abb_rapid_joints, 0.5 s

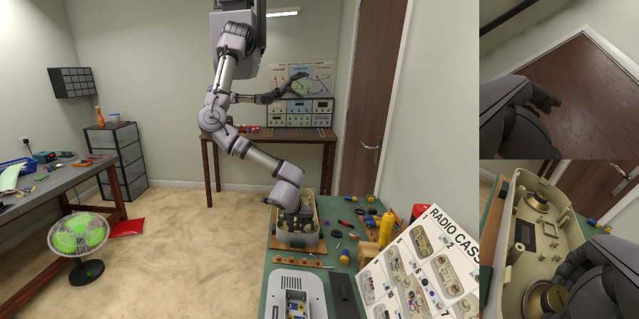R joints -16 39 77 88 -56 -94, 274 -436 43, 4 4 -100, 50 86 5, 32, tips 15 22 124, 22 69 125, 5 69 125, -12 43 56, -28 40 51. L joints -52 10 140 10 30 0, 311 270 487, 98 -14 -16, -17 -4 -98, 96, tips 15 12 123, 26 -105 124, 5 -106 125, -16 -106 122, -40 -102 103. Torso joints 693. Base. Camera 234 -1179 590, -20 91 -35, 98 19 -4
T_ROB_R: MoveAbsJ [-16.3,38.9,76.7,88.4,-56.3,-93.7], vmax, fine, tool0;
T_ROB_R: g_MoveTo 32.1;
T_ROB_R: Set_thumb [14.9,22.2,124.5];
T_ROB_R: Set_index [22.5,69.2,124.9];
T_ROB_R: Set_middle [5.0,69.3,125.3];
T_ROB_R: Set_ring [-11.8,42.9,55.8];
T_ROB_R: Set_little [-27.7,39.8,51.0];
T_ROB_L: MoveAbsJ [-51.9,10.0,140.1,10.0,29.8,0.0], vmax, fine, tool0;
T_ROB_L: g_MoveTo 96.0;
T_ROB_L: Set_thumb [15.0,12.0,123.1];
T_ROB_L: Set_index [25.9,-105.5,124.4];
T_ROB_L: Set_middle [5.0,-106.2,125.3];
T_ROB_L: Set_ring [-16.1,-106.4,121.7];
T_ROB_L: Set_little [-39.7,-102.0,103.2];
Set_torso [692.9];
Set_base [0.0,0.0,0.0];

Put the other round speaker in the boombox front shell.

T_ROB_R: MoveAbsJ [-16.4,39.0,76.8,88.4,-56.3,-93.6], vmax, fine, tool0;
T_ROB_R: g_MoveTo 39.5;
T_ROB_R: Set_thumb [14.9,17.8,124.6];
T_ROB_R: Set_index [22.6,73.4,125.1];
T_ROB_R: Set_middle [5.0,73.9,125.6];
T_ROB_R: Set_ring [-11.6,42.5,55.8];
T_ROB_R: Set_little [-27.3,39.2,51.2];
T_ROB_L: Set_index [25.9,-105.4,124.4];
